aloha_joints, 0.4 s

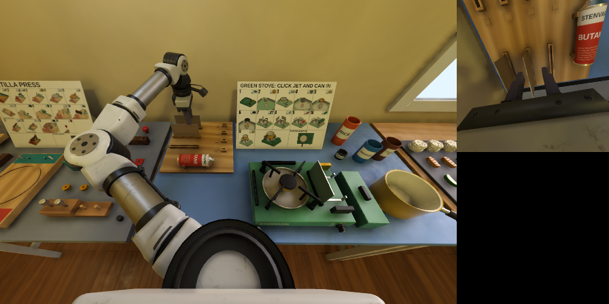R joints -58 96 81 80 85 100 64, 798 175 142, -1 -1 -100, -100 -4 1, 36. Torso joints 639. Base. Head 0 50. Camera 247 0 567, 64 0 -77, 0 -100 0
[-1.009, 1.678, 1.421, 1.402, 1.482, 1.738, 1.121, 0.33, 0.639, 0.000, 0.000, 0.000, 0.001, 0.872]

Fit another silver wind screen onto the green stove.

[-1.004, 1.665, 1.439, 1.361, 1.510, 1.715, 1.215, 0.33, 0.639, 0.000, 0.000, 0.000, 0.001, 0.872]
